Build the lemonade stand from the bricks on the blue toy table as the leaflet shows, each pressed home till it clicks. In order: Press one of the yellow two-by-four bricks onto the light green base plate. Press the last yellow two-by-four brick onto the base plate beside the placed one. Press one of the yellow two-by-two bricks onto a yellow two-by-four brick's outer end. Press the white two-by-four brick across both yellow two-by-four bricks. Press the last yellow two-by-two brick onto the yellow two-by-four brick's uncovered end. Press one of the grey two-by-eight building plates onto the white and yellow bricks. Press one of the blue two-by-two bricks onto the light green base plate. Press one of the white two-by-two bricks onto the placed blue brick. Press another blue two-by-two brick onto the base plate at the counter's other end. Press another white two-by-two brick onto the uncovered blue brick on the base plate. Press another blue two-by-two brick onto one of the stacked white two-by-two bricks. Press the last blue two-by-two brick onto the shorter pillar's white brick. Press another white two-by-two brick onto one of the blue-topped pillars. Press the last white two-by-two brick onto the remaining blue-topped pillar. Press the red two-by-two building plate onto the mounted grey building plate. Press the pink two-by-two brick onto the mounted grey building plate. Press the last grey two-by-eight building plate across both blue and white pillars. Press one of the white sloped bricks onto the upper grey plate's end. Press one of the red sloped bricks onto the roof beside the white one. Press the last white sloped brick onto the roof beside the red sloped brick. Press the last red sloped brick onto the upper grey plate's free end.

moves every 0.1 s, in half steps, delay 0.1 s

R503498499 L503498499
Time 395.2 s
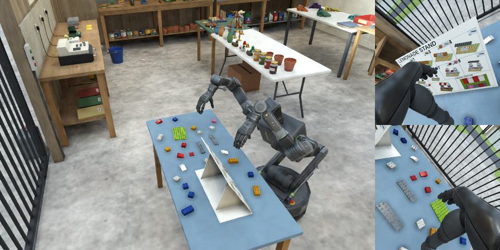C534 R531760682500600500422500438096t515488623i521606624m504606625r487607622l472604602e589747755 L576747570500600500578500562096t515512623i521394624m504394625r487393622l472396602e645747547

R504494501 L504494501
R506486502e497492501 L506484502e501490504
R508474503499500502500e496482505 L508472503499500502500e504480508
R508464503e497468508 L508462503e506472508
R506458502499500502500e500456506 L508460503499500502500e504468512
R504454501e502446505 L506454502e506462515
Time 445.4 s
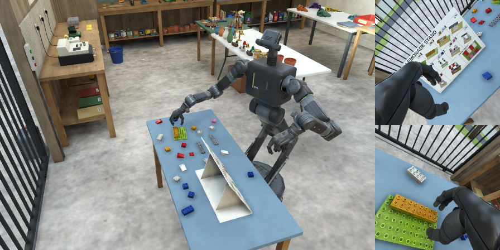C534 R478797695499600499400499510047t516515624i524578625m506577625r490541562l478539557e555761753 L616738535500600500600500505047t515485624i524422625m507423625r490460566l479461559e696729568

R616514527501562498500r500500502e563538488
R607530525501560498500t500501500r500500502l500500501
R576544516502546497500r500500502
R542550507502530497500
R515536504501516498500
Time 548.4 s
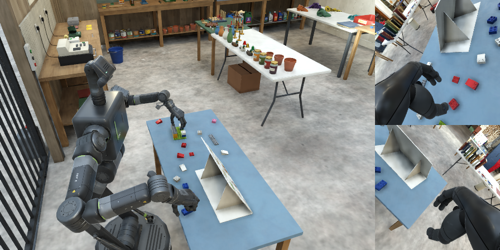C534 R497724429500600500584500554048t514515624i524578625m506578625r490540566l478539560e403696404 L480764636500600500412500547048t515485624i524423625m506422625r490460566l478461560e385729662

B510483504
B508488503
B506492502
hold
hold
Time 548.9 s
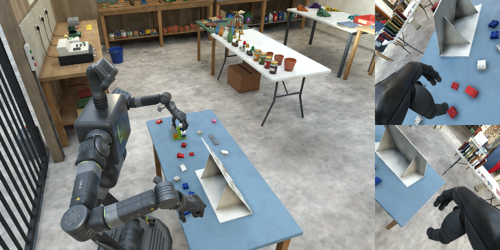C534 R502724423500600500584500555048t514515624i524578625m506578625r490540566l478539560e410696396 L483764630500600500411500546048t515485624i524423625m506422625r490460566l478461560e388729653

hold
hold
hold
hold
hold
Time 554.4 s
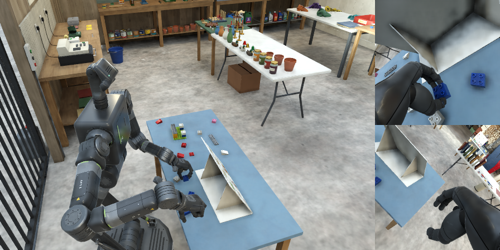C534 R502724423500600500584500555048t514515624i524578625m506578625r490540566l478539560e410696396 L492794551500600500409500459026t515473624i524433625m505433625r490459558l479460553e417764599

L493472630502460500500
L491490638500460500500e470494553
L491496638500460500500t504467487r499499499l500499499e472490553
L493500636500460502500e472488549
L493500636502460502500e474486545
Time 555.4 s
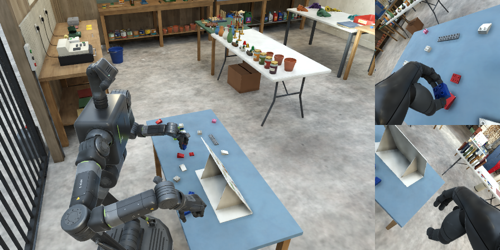C534 R502724423500600500584500555048t514515624i524578625m506578625r490540566l478539560e410696396 L488789617500600499457500410026t514473624i524433625m506433625r490458556l478459551e405759620

L493498636502460500500
L493498636502460500500
L493500636500460500500e515484529
L493500638500460500500e521482533
L493504636500460500500e527482529
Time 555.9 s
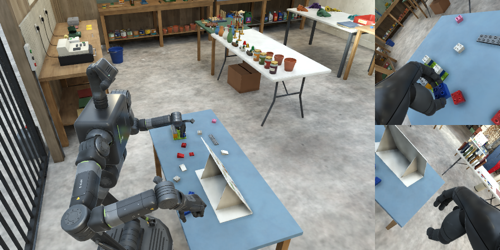C534 R502724423500600500584500555048t514515624i524578625m506578625r490540566l478539560e410696396 L486789651500600499491499400026t514473624i524433625m506433625r490458556l478459551e405755627

L493510632502462500500e533484525
L494522612502466500500e533486519
L495536576502474500500
L498534540502486500500
L501518514
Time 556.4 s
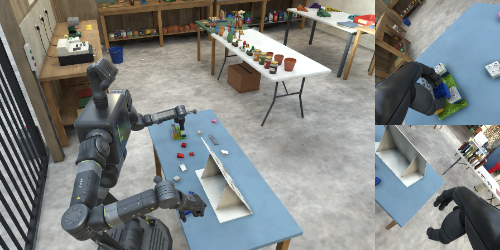C534 R502724424500600500584500555048t514515624i524578625m506578625r490540566l478539560e410696396 L485794678500600499519499402026t514473624i524433625m506433625r490458556l478459551e413752632

hold
L500500498
hold
hold
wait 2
L502500500t505467487i497518494m499516493r500499499
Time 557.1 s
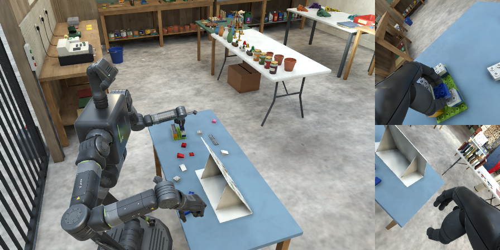C534 R502724424500600500584500555048t514515624i524578625m506578625r490540566l478539560e410696396 L485796679501600500520500402026t514473624i524433625m506433625r490458556l478459551e413752632

hold
hold
hold
L508504492500498500500
L515508485502496500500
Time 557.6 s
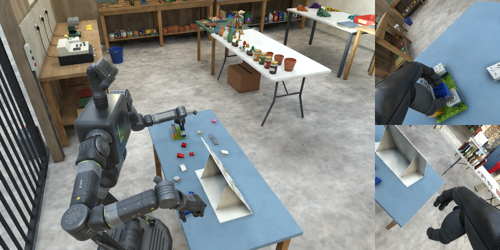C534 R502724424500600500584500555048t514515624i524578625m506578625r490540566l478539560e410696396 L485796679501600500520500402026t515473624i524433625m506433625r490457556l478459551e414752632

L514508487
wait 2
L500498500
hold
L500500500500502500500
L500502500500504498500
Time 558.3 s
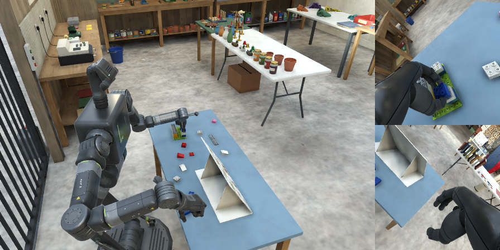C534 R502724424500600500584500555048t514515624i524578625m506578625r490540566l478539560e410696396 L487797677501600501521501402026t515473624i524433625m506433625r490457556l478459551e416752630

L498502502
L498504502500502498500
L498508500
L500508500
L500506500
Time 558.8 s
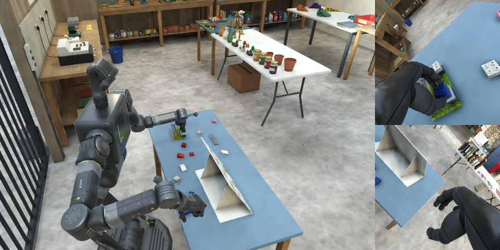C534 R502724424500600500584500555048t514515624i524578625m506578625r490540566l478539560e410696396 L487798677502600501519501402026t515473624i524433625m506433625r490457556l478459551e414753630

hold
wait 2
L500508500498500500500
L500514500
L500520498496500500500
L498524498
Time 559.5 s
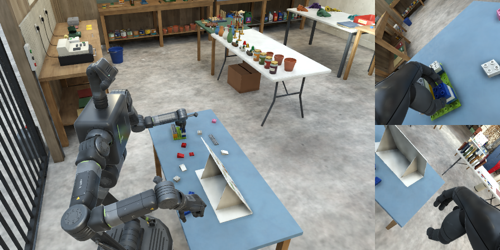C534 R502724423500600500584500555048t514515624i524578625m506578625r490540566l478539560e410696396 L487799677502600501519501402026t515474624i524433625m506433625r490457556l478459551e414753630

L498522498
L498520496498500502500
hold
hold
L500510498498500502500t501483495i499509497m500508497
L500502500500500500500t501500500i500501500m500501500
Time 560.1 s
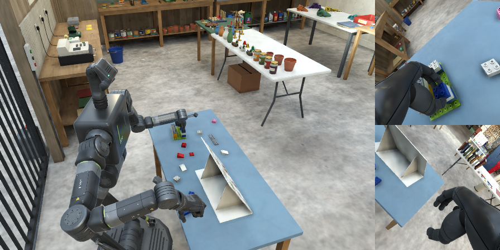C534 R502724423500600500584500555048t514515624i524578625m506578625r490540566l478539560e410696396 L487800677503600501519500402026t515473624i524433625m506433624r490457556l478459551e415753630

L500500500t500501500i500499500m500499500
L500498500t500501500i500499500m500499500
L502490500t500501500i500498500m500498500
L502478500t500502500i500498500m500498500
L502450500500508500500t500509500i500492500m500492500r500501504l500500502
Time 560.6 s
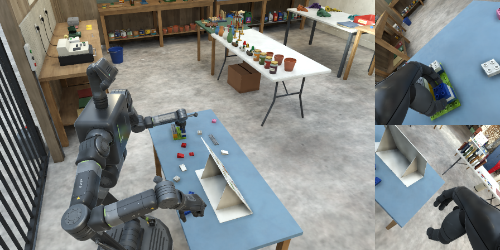C534 R502724424500600500584500555048t514515624i524578625m506578625r490540566l478539560e410696396 L487799677503600501519500402032t515476624i524430625m506430625r490457556l478459551e414753630

L502432488500518500500m500491500l500501503e481488525
L506442444500534500500t500506500m500495501r500502506l501503504
L510470396500548502500t500501500r500501504l501502505
L513492363498554502500r500500504l500500503
L513502359498554502500r500499503l500499503e465510481
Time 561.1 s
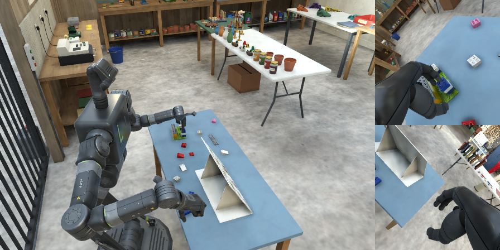C534 R502724424500600500584500555048t514515624i524578625m506578625r490540566l478539560e410696396 L488787663502600501493501400047t515484624i524423625m506422626r490459562l479461557e409752632

L515510357498554500500r500500502l501500502e471508483
L517512359500554500500r500500502l501500501e481508485
L515514359498556500500r500501501l500500501e489510484
L515514359498556500500r500501501e497510482
L515512359498556500500e505510482
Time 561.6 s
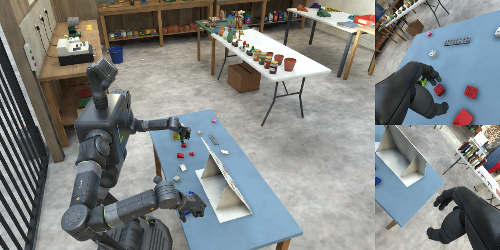C534 R502724423500600500584500555048t514515624i524578625m506578625r490540566l478539560e410696396 L492790627501600500448500415047t515484624i524423625m506423626r490459566l478461559e403755627

L517510359500554500500e515510479
L517512361500554500500
L517512359498556500500
L515512361498556500500
L515512361498554502500
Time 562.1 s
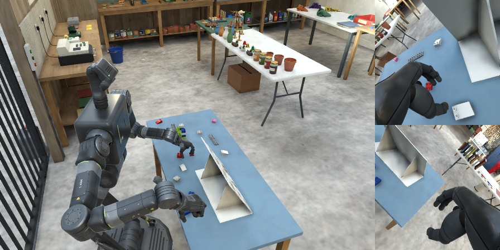C534 R502724423500600500584500555048t514515624i524578625m506578625r490540566l478539560e410696396 L495792591501600499414500449047t515484624i524423625m506423626r490460566l478461560e407758621

L515512363500554502500e545510464
L517510359498554500500e551508462
L515512361498554500500e553508460
L513514363498554500500e554506452
L513518363500554500500e556502448
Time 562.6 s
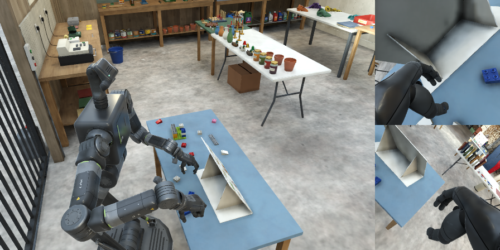C534 R502724423500600500584500555048t514515624i524578625m506578625r490540566l478539560e410696396 L499796555500600500400500494047t515484624i524423625m506423626r490460566l478461560e418761611

L513522369500552500500
L512534399498542500500
L508540436498528500500
L503530474498514500500
hold
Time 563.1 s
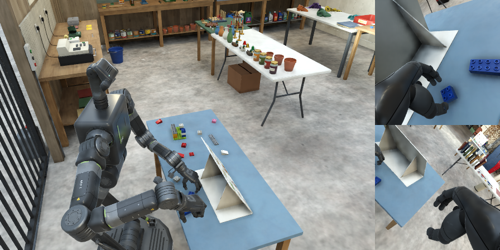C534 R502724423500600500584500555048t514515624i524578625m506578625r490540566l478539560e410696396 L501803530499600501404499529047t515484624i524423625m506423626r490460566l478461560e429761600

hold
hold
L500500502
L500508502t500495500i500505500m500506500
L500526502500500498500
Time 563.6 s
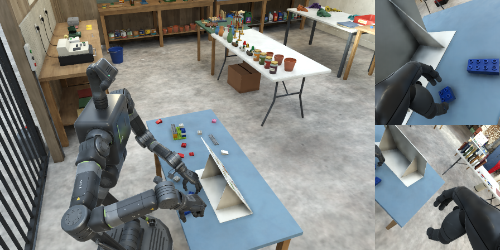C534 R502724423500600500584500555048t514515624i524578625m506578625r490540566l478539560e410696396 L502804529500600500405500530046t515484624i524423625m506423626r490460566l478461560e430761599

L498534502t500495500i500505500m500506500
L498530502t500496500i500505500m500506500
L500518502t500496500i500505500m500506500
Lt500496500i500505500m500506500
Lt499500500i500505500m500501500
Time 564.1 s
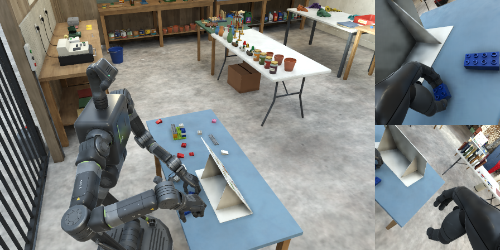C534 R502724423500600500584500555048t514515624i524578625m506578625r490540566l478539560e410696396 L502810530500600500405500530030t515477625i524432625m506433626r490460566l478461560e428761599

Li500506500
Lt501491498i499503499m500505498
Lt502477494i498508497m500511496r500500497l501500498
Lt504466488i498513495m500516493
Lt504465487i498516494m499517492r500500497l501500497
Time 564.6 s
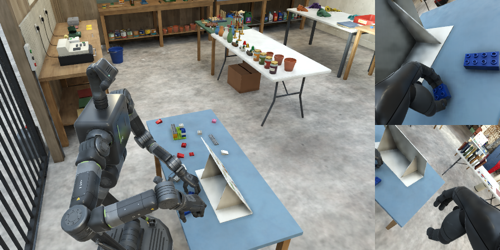C534 R502724423500600500584500555048t514515624i524578625m506578625r490540566l478539560e410696396 L501811530500600500405500530027t515476624i524434625m506434626r490460564l479461558e428761599

Lm499518492r500500497
Lr500500497l501500498
Lr500500497l500500498
L500494502r500500497l500500498
L500466502500494500500
L500432504500486500500r500499498l500499498
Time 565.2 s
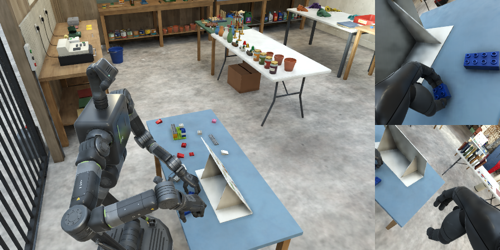C534 R502724423500600500584500555048t514515624i524578625m506578625r490540566l478539560e410696396 L501810530500600500405500530026t515475624i524435625m506435625r490460560l479460554e428761599

L499400514500474500500e512498496
L495388536500464500500e524492509
L491410576500458500500r500499499l500499498e505494530
L486442613500456502500e469502539
L483476637500456502500
